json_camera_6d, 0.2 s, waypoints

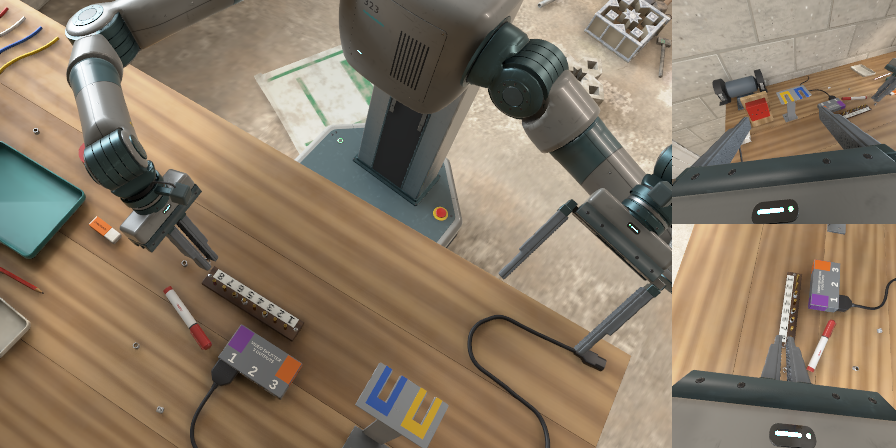R -229 61 1055, 35 60 72, -52 76 -38, 9. L 285 114 818, -69 71 15, -68 -70 21, 128. Base. Camera 1079, 8 -41 -91
{"right": {"position": [-0.229, 0.061, 1.055], "rotation": [0.779, 0.244, -0.578, -0.521, 0.764, -0.380], "gripper": 0.009}, "left": {"position": [0.285, 0.114, 0.818], "rotation": [-0.252, -0.047, -0.967, -0.679, -0.703, 0.211], "gripper": 0.128}, "base": [0.000, 0.000, 0.000]}

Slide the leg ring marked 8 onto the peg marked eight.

{"right": {"position": [-0.224, 0.087, 1.061], "rotation": [0.781, 0.243, -0.576, -0.522, 0.760, -0.388], "gripper": 0.000}, "left": {"position": [0.285, 0.113, 0.817], "rotation": [-0.252, -0.049, -0.967, -0.678, -0.703, 0.213], "gripper": 0.128}, "base": [0.000, 0.000, 0.000]}
